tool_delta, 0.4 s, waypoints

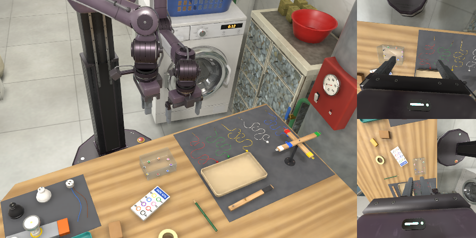R -63 704 773, 0 100 0, -38 0 92, 18. L 62 864 912, 0 100 0, 90 0 45, 110. Camera 1850, 4 70 72, 100 -5 0

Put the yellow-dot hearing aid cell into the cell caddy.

R497500499500500496500 L433495464491473542500
